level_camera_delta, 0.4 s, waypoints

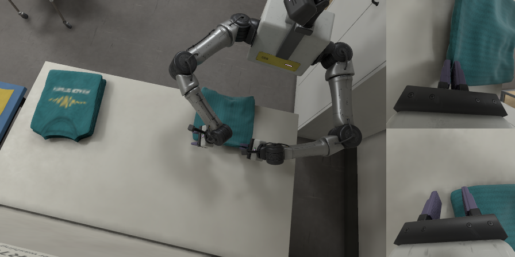R 52 1091 341, -56 81 16, 8 -14 99, 45. L 284 1109 304, -55 75 38, 20 -32 93, 7. Base. Camera 1138, 3 94 34, 100 -3 0

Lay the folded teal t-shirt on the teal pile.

R500518501500501500500 L500501501500500500498 B500500500
